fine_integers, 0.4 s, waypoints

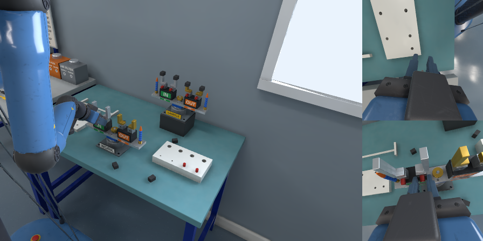R 399 -93 136, 71 0 -71, 0 -100 0, 23. L 400 304 103, -10 -32 -94, -96 29 0, 25. Base. Camera -278 -787 779, 76 34 -55, 46 -88 10
39852,-9276,13614,-29012,-27,-12023,2348,39970,30420,10311,16920,-22899,2946,2547,0,0,0

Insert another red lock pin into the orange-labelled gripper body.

35792,-9663,15932,-29421,-941,-10768,2348,39976,30426,10308,16919,-22898,2943,2547,-3,6,2
